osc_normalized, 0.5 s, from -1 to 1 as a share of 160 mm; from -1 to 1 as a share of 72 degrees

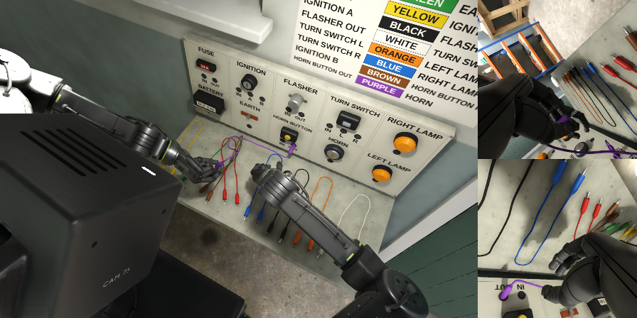R 521 -16 121, 94 9 -34, -33 56 -76, 21, tips 13 23 104, 20 56 105, 6 56 105, -9 34 56, -18 33 50. L 422 112 161, 76 -51 -40, 63 72 29, 7, tips 12 -27 105, 19 -47 105, 5 -47 105, -9 -36 47, -18 -35 43. Base. Camera 80 -153 868, 47 27 -84, 49 -87 -1

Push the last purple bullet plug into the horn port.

[-0.228, 0.133, 0.225, 0.246, 0.355, -0.135, 0.49, 0.000, 0.000, 0.000, 0.000, 0.000, 0.000, 0.000, 0.000, 0.000, 0.000, 0.000, 0.000, 0.000, 0.000, 0.000, 0.000, 0.000, 0.000, 0.000, 0.000, 0.000, 1.00, 0.011, -0.006, 0.000, 0.000, 0.000, 0.000, 0.000, 0.000, 0.000, 0.000, 0.000, 0.000, 0.000, 0.000, 0.000, 0.000, 0.000, 0.000]
